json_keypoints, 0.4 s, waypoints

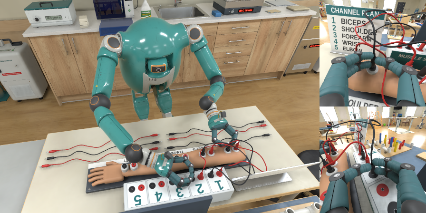R 752 -92 114, 57 79 -23, 81 -58 1, 4, tips 0 -12 131, 12 8 131, -12 11 132. L 682 120 104, 97 -4 -23, -4 -100 2, 4, tips 0 13 131, 12 -6 131, -12 -10 132. Base. Camera 1050 -325 780, -70 25 -67, 35 94 -1
{"right": {"points": [683.8, -187.0, 141.0, 742.5, -85.2, 113.8, 761.6, -98.9, 113.9], "thumb": [0.0, -11.5, 130.6], "index": [11.5, 7.6, 131.2], "middle": [-11.5, 10.6, 132.5]}, "left": {"points": [565.6, 125.5, 131.6, 681.7, 108.4, 104.0, 682.7, 132.1, 103.6], "thumb": [0.0, 12.7, 130.5], "index": [11.5, -6.4, 131.3], "middle": [-11.5, -9.7, 131.7]}, "base": [0.0, 0.0, 0.000]}

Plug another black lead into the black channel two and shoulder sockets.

{"right": {"points": [684.0, -187.1, 121.1, 743.6, -86.4, 92.6, 760.0, -98.2, 92.5], "thumb": [0.0, 10.4, 113.1], "index": [11.5, -9.4, 119.6], "middle": [-11.5, -9.9, 119.0]}, "left": {"points": [565.9, 126.5, 112.4, 681.9, 111.4, 83.8, 682.7, 131.4, 83.4], "thumb": [0.0, -9.8, 113.0], "index": [11.5, 10.5, 119.6], "middle": [-11.5, 9.8, 119.3]}, "base": [-0.2, -0.1, 0.000]}
